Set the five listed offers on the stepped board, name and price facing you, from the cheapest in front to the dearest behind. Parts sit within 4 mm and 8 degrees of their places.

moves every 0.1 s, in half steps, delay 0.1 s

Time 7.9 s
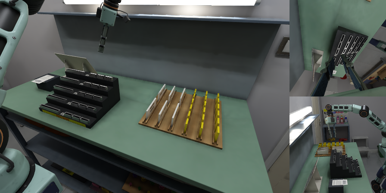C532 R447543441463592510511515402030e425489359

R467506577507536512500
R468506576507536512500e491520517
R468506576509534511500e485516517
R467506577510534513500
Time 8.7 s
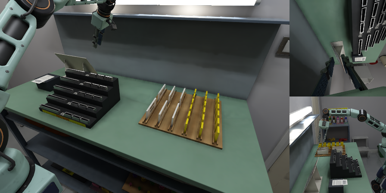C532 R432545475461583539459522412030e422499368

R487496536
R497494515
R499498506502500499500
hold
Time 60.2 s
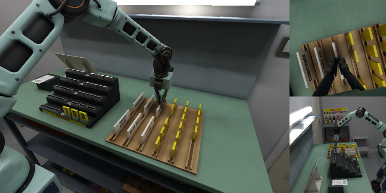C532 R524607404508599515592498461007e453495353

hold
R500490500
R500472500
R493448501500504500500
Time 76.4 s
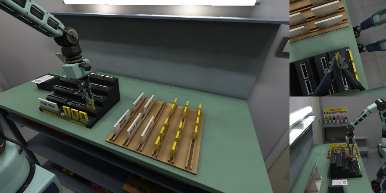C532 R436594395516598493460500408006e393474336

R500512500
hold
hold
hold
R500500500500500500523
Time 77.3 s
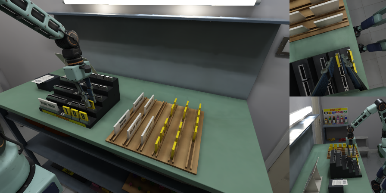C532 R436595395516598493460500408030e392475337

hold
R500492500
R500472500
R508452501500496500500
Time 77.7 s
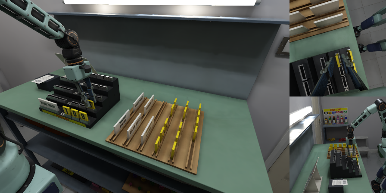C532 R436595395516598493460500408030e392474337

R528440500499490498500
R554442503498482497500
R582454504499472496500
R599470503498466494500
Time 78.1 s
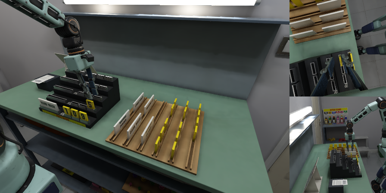C532 R443583395518598493468499405030e397471331

R608482501498464491500
R611490504499462493500
R611496504499462493500
R612500503501462492500
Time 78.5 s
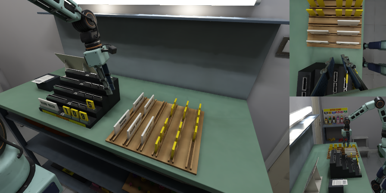C532 R465578396523597498494499400030e405470333

R611504504501462492500
R609506503501462492500
R609508506504462492500
R608508504504464492500
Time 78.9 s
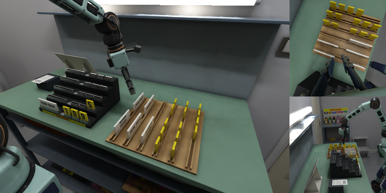C532 R490579396528596505523498403030e415472337

R608510504504464492500
R609512506505462493500
R608512504507462492500
R611514504507462492500
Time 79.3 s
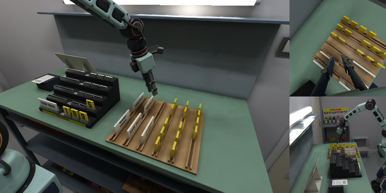C532 R514581397530594515549498413030e430475340

R606516505508462494500
R606516505508462494500
R608516504508462494500
R606520505508462494500
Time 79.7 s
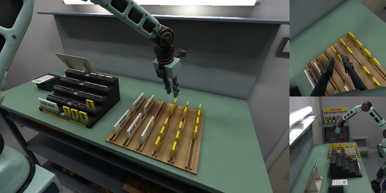C532 R538585397529592527572498430030e450481338

R606522505508464494500
R603524505508466494500
R598530504508470497500
R578530502506480498500
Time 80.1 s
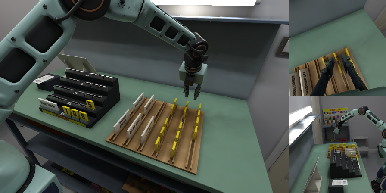C532 R562590398523590538588498452030e472496334

R547526504
R517516505
R502506503
hold
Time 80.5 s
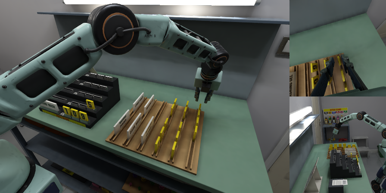C532 R573595398520589542592498461030e483509333

hold
hold
hold
R500516500
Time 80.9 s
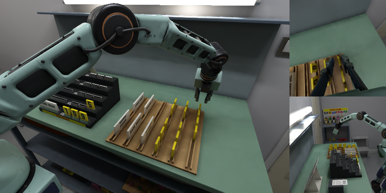C532 R574595398520588542592498460030e483508333

R500532497
R500546497
R500548500
R500538500
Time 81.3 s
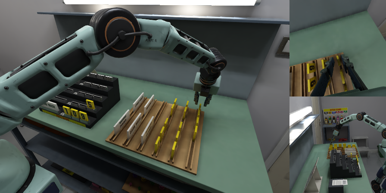C532 R574601398520589542592498460030e484510333

R500524500
hold
hold
R502500499
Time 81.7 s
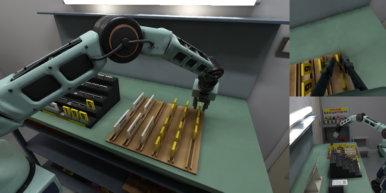C532 R573607398520588542592498460030e485513333

R502500499500500500470
hold
hold
hold
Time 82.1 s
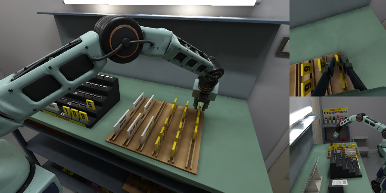C532 R574607398520588542592498460020e486513333

hold
hold
hold
hold
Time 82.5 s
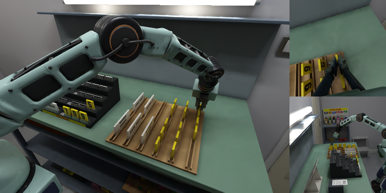C532 R574607398520588542592498460006e486513333

R500490500
R500470500
R488448497
R466434496498504501500e461440503
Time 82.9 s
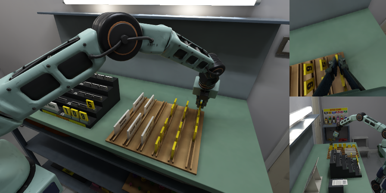C532 R574603398520588542592498460006e485512333

R442430498498512501500e438416506
R419438498498522501500e417404505
R404448495498528501500e403406506
R397458495498532501500
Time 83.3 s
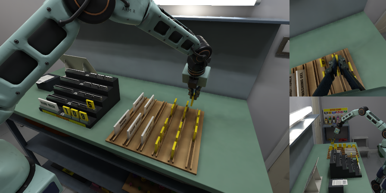C532 R560589397526588539586498449006e472494333

R395464496498532501500
R395470496497532502500
R393474498497532502500
R393476500498532501500
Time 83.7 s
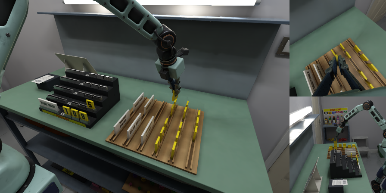C532 R536581396534588532571498430006e449478333

R394478502498532501500
R394482502498532501500
R391484504498534501500
R390484506497534500500
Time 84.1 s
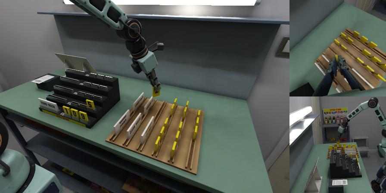C532 R513576396540588524552499415006e427471333

R391486507497532500500e407498502
R394488508497532500500
R392490509497534500500
R391492510497534500500
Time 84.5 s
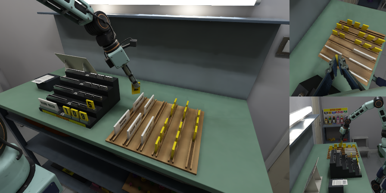C532 R489573398545588513530499405006e407469331

R392492512499532498500
R392494514499532498500
R392498514500532500500
R390502516498532501500
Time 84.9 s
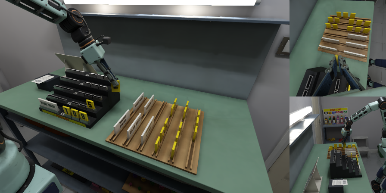C532 R465571400547588502506499400006e391472331

R390508516498532501500
R393512516500532500500e433540522
R393520513500532500500e435546524
R393532510500532500500e444548526
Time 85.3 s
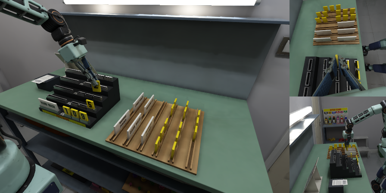C532 R441573404546588491481500402006e377479334

R413544503500530500500e456542525
R440554492500524500500
R469556481498516501500
R493548478
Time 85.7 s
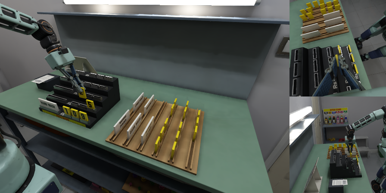C532 R423584403544588482462500408006e366488339

R505530483501502502500
R504510492
hold
hold
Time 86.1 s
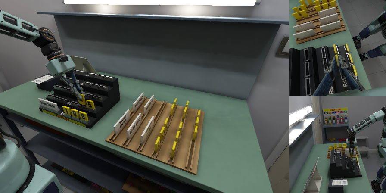C532 R424589400543588481460500408006e365490339

hold
R501502502
R498508504500498500500
R497510502
R498510501
R500512500
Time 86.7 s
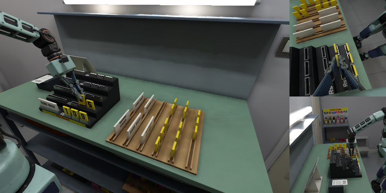C532 R423590401543588481461500408006e365490340

R500512500
R499510498
R499510498
R500512500
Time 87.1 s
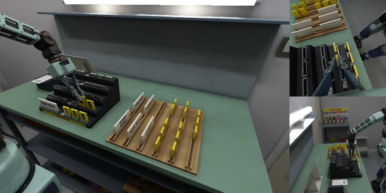C532 R423593401543588481461500408006e364491341

R501512502
R500510500
hold
hold
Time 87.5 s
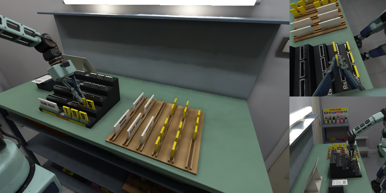C532 R423595401543588481461500408006e364492342

hold
hold
R500502500500500500523
hold
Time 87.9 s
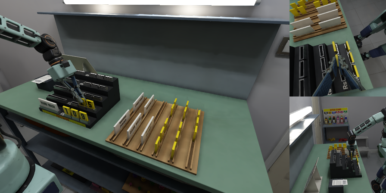C532 R423595401543588482461500408007e364492342

hold
hold
hold
hold
R500488500
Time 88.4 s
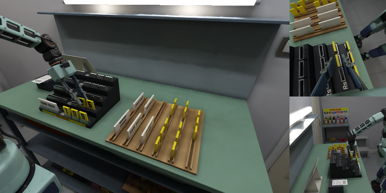C532 R423596401543588482461500408030e364492342

R500470500
R512458496500498500500
R534454491501492502500
R559458481501482504500
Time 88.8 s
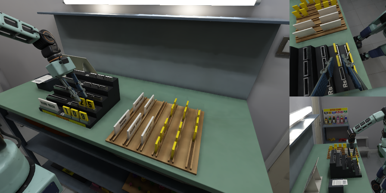C532 R424590400543588482461500408030e365489339

R584470474501472507500
R600480469501466507500
R605488468501464507500
R602494468501462507500
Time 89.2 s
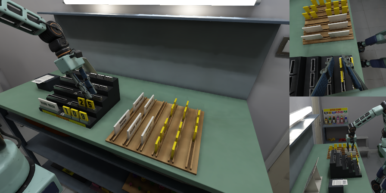C532 R442583395542590491480499402030e377478333

R602496468501462507500
R606498467501462507500
R605502468501464507500
R600502469499464506500
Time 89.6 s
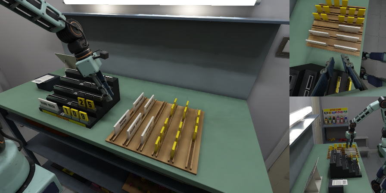C532 R465582387537593502509499400030e396468326

R600504469499462506500
R600504469498462507500
R599504470497464505500e560506511
R598508469497464505500
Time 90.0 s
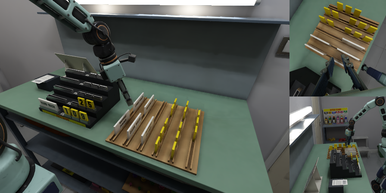C532 R487583380530595511536499407030e413466324

R602508468497464505500
R608508466497464505500
R605510465497462505500
R607512464497462505500
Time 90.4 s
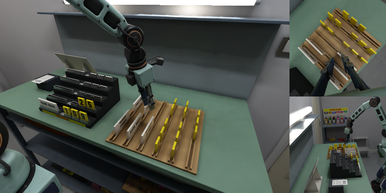C532 R509585373522596515559498420030e429469329

R607514464495462504500
R604516464495462504500
R604516464497462502500
R601520466496466501500
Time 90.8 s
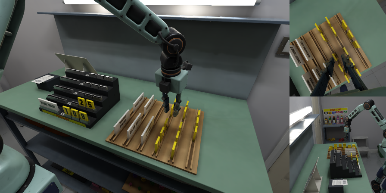C532 R533588365513598516580499440030e449478332

R595524468496472501500
R579526474497478500500
R550522483
R522516493
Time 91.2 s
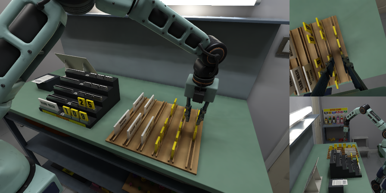C532 R553593358507599515592499460030e468490332

hold
hold
hold
R501514502
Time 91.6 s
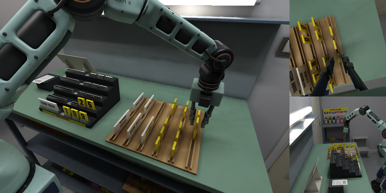C532 R556596357508599515592498461030e470492332

R503530500
R502542499499498498500e510516513
R500544500
R500534503500500500500
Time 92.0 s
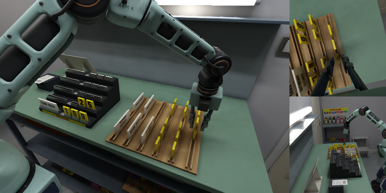C532 R556601357509599514592498461030e472494333

R500522500
R500510500
hold
hold
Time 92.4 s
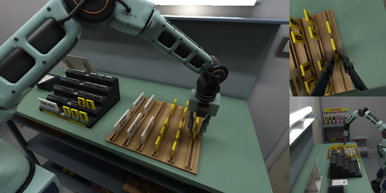C532 R556607357509599514592498461030e473496334

R500500500500500500470
hold
hold
hold
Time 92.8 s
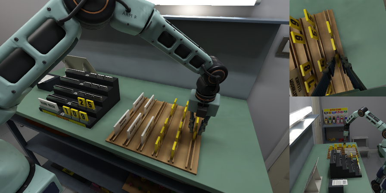C532 R556607357509599514592498461016e473496334

hold
hold
R500496500
R500480500
